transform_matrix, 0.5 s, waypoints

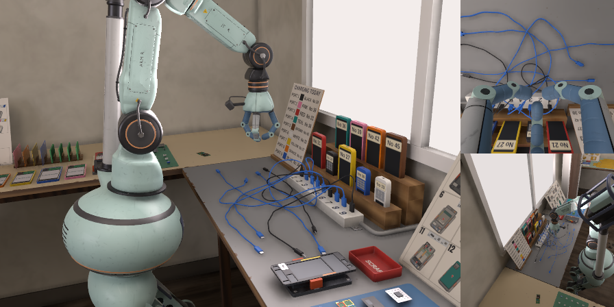R 317 -41 186, -1 -1 -100, 58 82 -1, 17, tips 0 -17 132, 14 8 132, -14 8 132. Base. Camera -208 -1157 515, 34 89 -29, 93 -37 -4
matrix: -0.816 0.578 -0.012 0.317 0.578 0.816 -0.008 -0.041 0.006 -0.013 -1.000 0.186; gripper: 0.017; thumb: 0.000 -0.017 0.132; index: 0.014 0.008 0.132; middle: -0.014 0.008 0.132
base: 0.000 0.000 0.000

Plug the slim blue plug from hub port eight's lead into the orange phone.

matrix: -0.816 0.578 -0.008 0.321 0.578 0.816 -0.008 -0.040 0.002 -0.011 -1.000 0.111; index: 0.015 0.008 0.132; middle: -0.015 0.008 0.133
